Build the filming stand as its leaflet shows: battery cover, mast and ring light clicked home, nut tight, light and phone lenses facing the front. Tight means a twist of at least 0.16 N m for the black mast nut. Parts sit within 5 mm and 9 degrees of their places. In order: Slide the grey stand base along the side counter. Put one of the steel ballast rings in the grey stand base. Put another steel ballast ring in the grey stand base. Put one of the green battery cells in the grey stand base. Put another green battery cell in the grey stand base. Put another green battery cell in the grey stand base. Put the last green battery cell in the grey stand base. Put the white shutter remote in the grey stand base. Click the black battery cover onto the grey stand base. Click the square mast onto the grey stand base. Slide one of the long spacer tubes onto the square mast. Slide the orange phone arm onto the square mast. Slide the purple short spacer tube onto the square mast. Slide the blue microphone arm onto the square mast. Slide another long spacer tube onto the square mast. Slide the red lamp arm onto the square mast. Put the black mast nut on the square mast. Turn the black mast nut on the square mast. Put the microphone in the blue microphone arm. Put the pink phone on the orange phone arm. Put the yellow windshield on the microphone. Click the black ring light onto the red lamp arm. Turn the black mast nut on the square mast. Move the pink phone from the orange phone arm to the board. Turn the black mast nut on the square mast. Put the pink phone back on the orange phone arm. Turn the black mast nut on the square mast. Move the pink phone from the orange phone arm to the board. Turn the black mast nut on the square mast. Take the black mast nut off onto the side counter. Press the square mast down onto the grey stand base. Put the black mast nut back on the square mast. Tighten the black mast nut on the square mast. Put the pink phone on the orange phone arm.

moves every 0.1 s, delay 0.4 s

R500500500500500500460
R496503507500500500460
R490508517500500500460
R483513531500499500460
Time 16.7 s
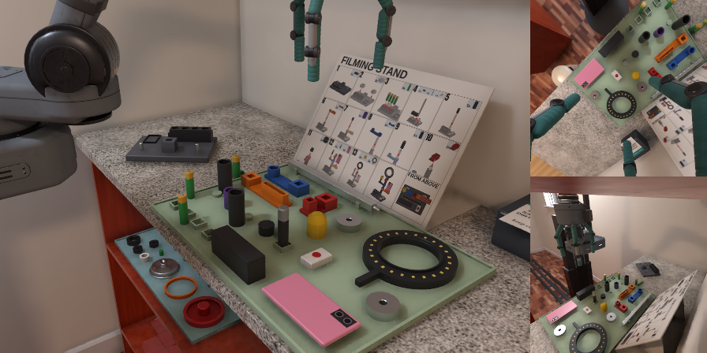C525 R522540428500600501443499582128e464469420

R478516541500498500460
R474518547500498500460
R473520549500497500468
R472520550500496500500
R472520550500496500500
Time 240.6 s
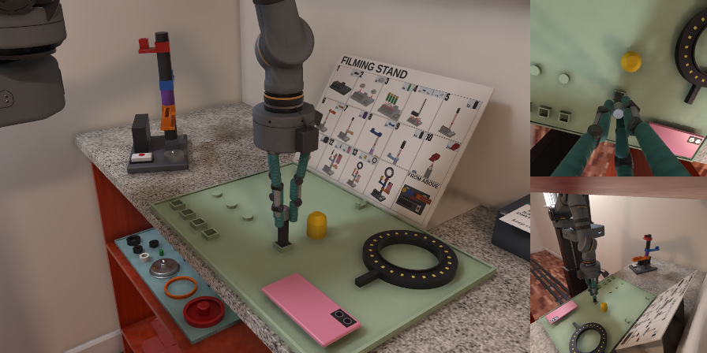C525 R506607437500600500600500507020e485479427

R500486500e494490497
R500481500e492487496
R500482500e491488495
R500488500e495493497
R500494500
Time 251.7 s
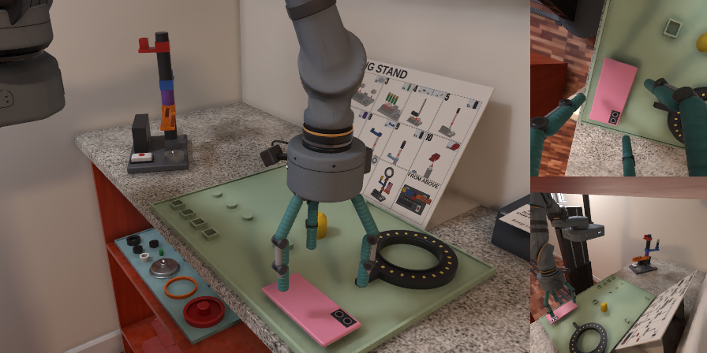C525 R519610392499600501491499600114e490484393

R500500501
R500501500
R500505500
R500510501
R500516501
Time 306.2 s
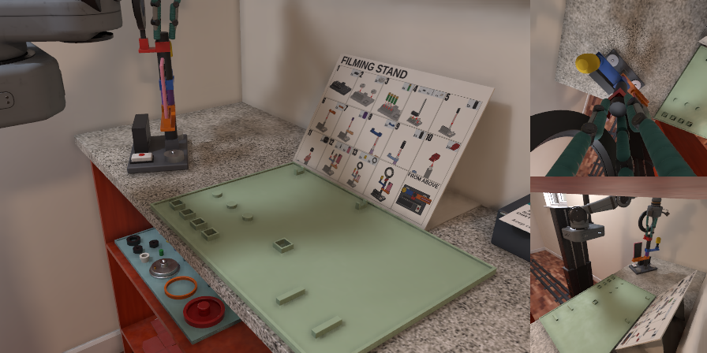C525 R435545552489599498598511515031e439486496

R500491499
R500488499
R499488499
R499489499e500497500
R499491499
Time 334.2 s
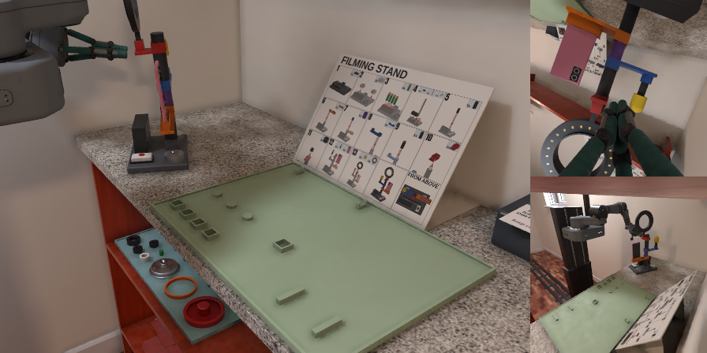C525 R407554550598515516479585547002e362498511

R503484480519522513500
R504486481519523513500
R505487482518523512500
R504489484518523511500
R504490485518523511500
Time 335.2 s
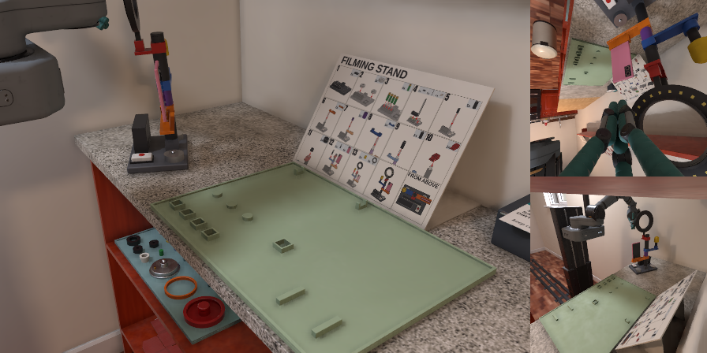C525 R408535526577558473505536593002e384472502

R507491488516525510500
R508491489516525510500e533495476
R509491489515525510500
R510492489514526510500
R511492490514526510500
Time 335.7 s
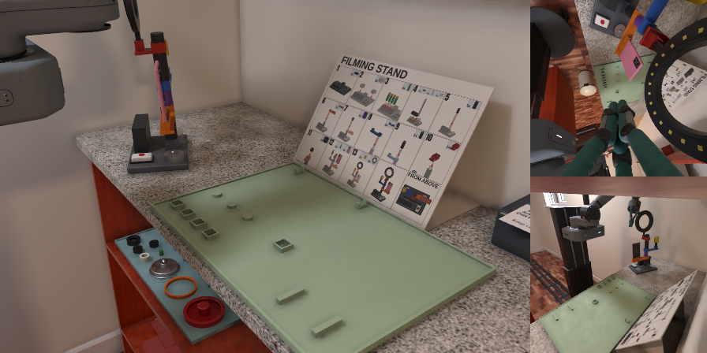C525 R411530519549580466544511589002e403464493

R513492491514526511500
R516492492514525511500
R519493494514526511500
R523495499514526512500
R527499505512524512500
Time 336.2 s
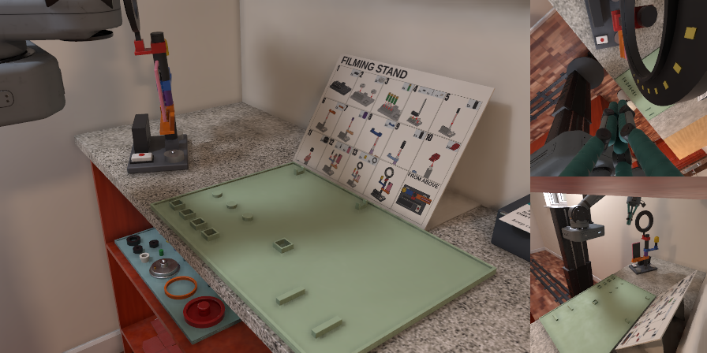C525 R417525514518595475580501560002e419462476

R532506516509518509500
R534514528506511506500
R527520539
R516524545501501500500
R505523545
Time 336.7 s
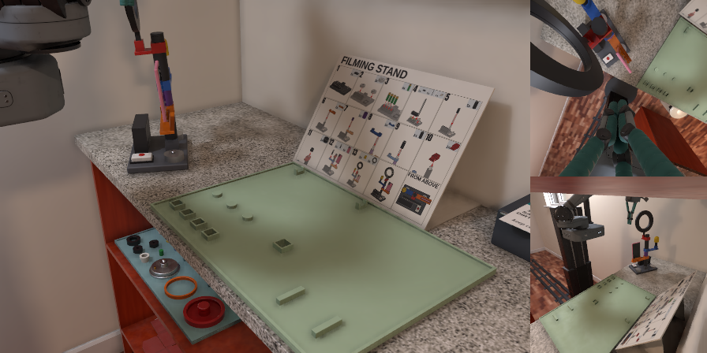C525 R431525517490599496598511519002e433463462

R497520541501500499500
R493516534
R493513527
R493510522e496515521
R492508519e495511516
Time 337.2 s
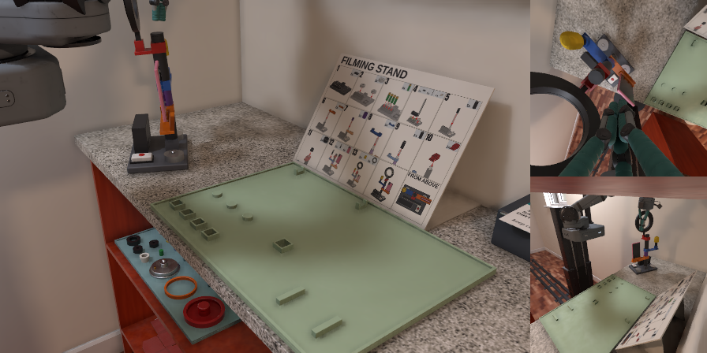C525 R437535537488599497598513517002e440474482

R494505511e496504509
hold
R500499500
hold
hold
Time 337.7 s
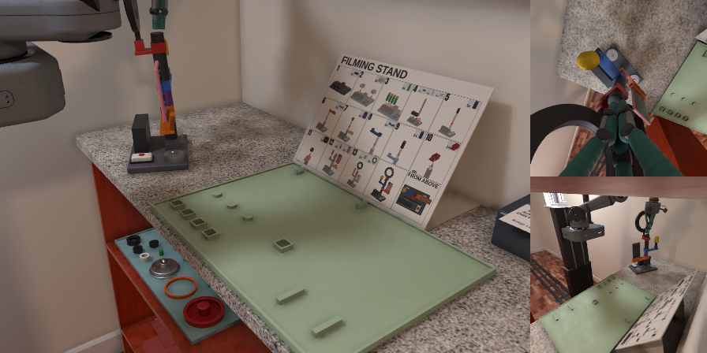C525 R433540548488599498598512517002e438479493

R500504500
R499507499
R500507499
R500505500
R500505500
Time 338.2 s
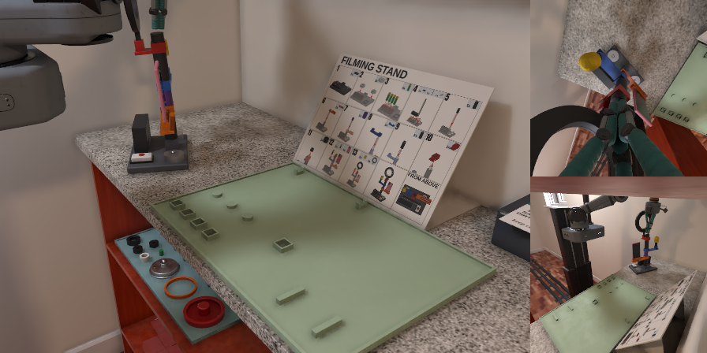C525 R433540548488599498598512517002e438480493

R500506501
R502506503
R503506504
R504505506
R504505507
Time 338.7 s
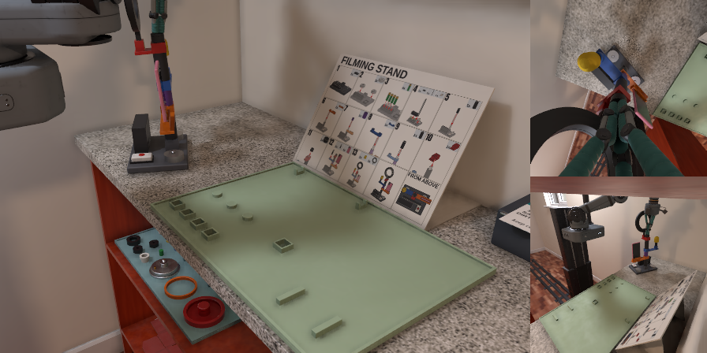C525 R433542548489599499598511517002e438481492

R504505506
R503505504
R502505503
hold
hold
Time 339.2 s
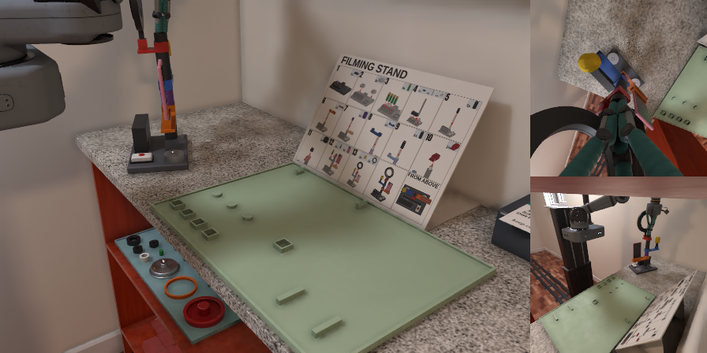C525 R435542551489599498598511517002e439481495

R500505500
hold
hold
R500508501
R500512501
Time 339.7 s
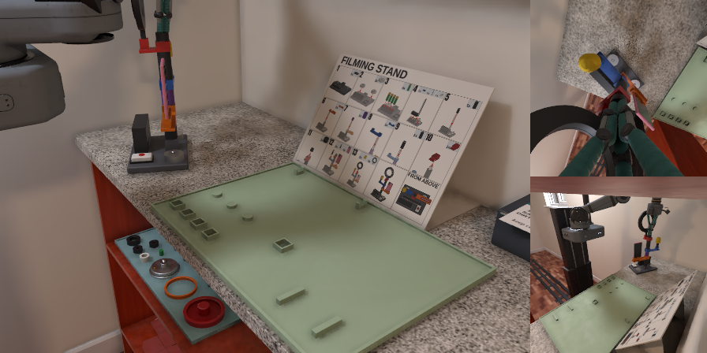C525 R435542551489599498598511517002e439481496

R500514500
R500516500
R500519501
R499522502
R499524502
R500525501
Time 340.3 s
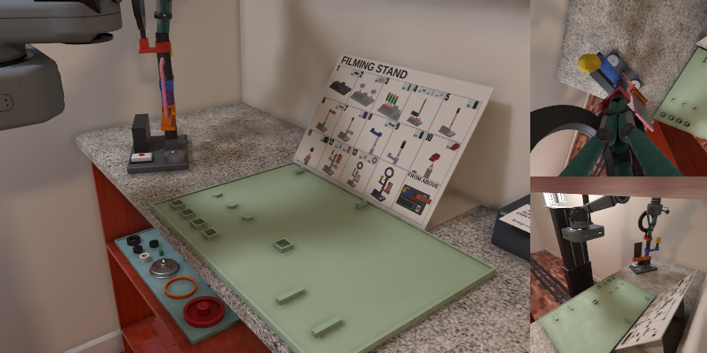C525 R435542551490599499598510517002e439482495

R500526501
hold
hold
R499521502
R499517501
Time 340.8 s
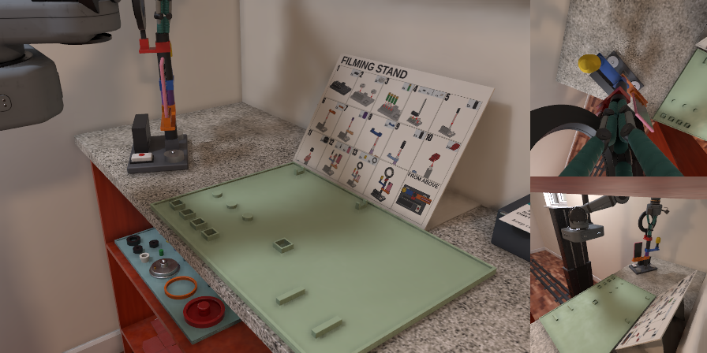C525 R435543551490600501598509517002e439482495

R499512501
R500508500
R500506500
R499503500
R499501500
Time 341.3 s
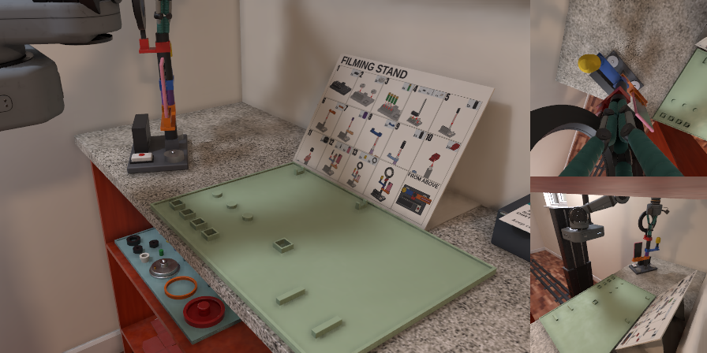C525 R435543551490599499598510517002e439481495

R500499500
R501496500
R500495500
hold
hold
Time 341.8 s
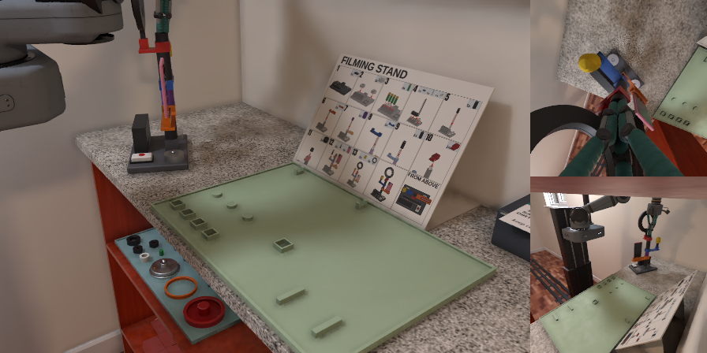C525 R435542551488599498598512517002e439481496

hold
R500500500
hold
hold
R501497487
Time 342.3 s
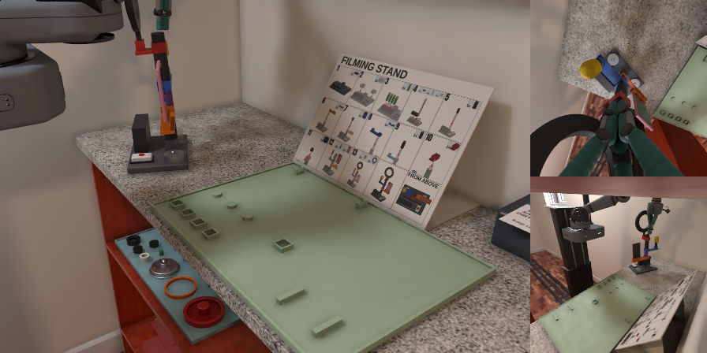C525 R435541551488599498598512517002e439480496

R502494472
R503490457
R503488448e499488451
R501487446
R499488447
R498489447
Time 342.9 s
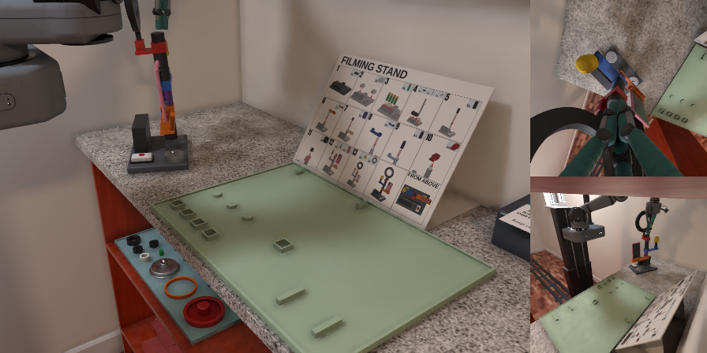C525 R436539544489599498598511517002e439476484

R497488446497498499540
R495489447491491496540
R493490450485483493540
R493493458481479490540
R493495464480477489540e488481507
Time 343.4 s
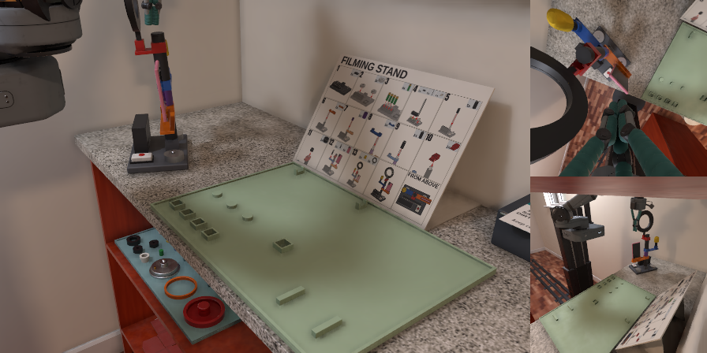C525 R436532515489599499598511517002e434467456

R492497468480476489540e489482512
R490499471480476489540e485489517
R487505480480476489540e480498523
R485511490480476489540e476506531
R487515501480476489540e473513539
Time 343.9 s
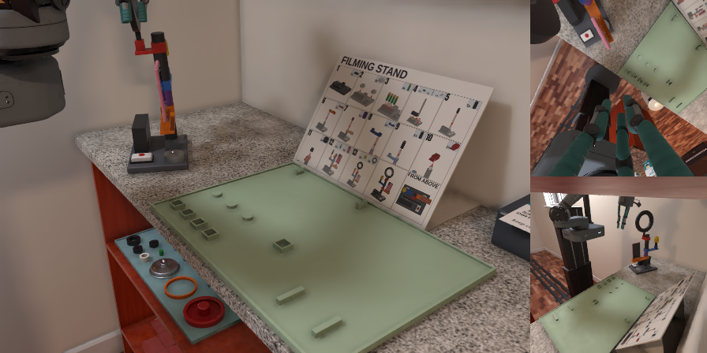C525 R432528491509596473588504547036e426456453

R492517510481476489540
R495518514481476490538
R496517515481477490500
R498516516482477490500
R499515517482477489500
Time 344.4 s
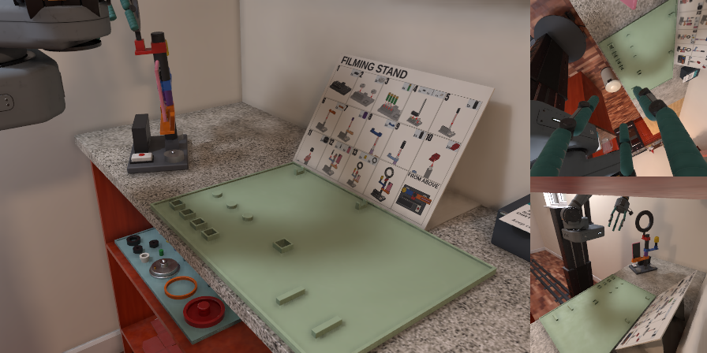C525 R426533485544577454561511578081e413460470

R500515517482477489500
R500516518482477489500
R500516519482478489500
R500517520482478488500
R501517521482478488500
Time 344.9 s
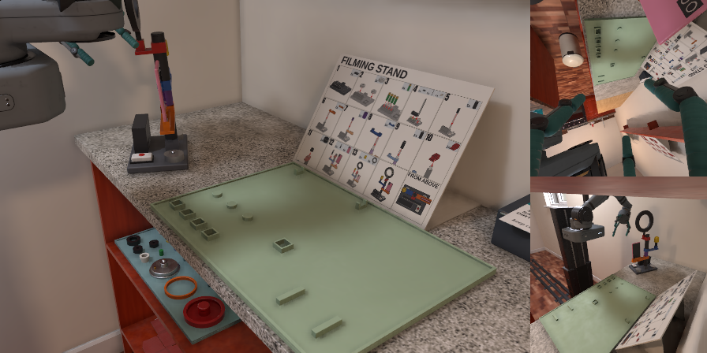C525 R425542494577549458528533590114e394474487

R501518522482478487500
R501520524482479487500
R501524527482479487500
R501528530484482488500
R502532532487485490500
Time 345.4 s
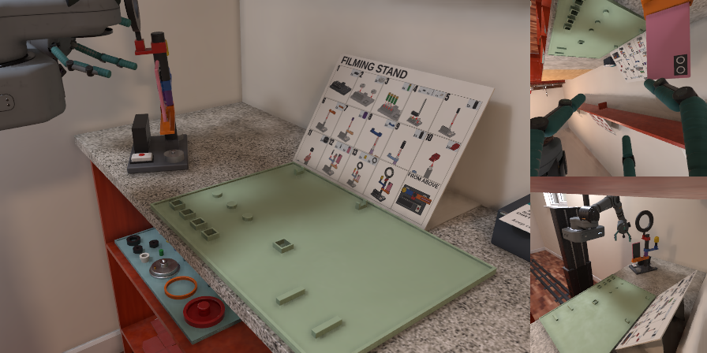C525 R425551505597517483503561579114e376493494

R502531529493491494500
R502527524
R502522518
R502518514
R501510508e505510500
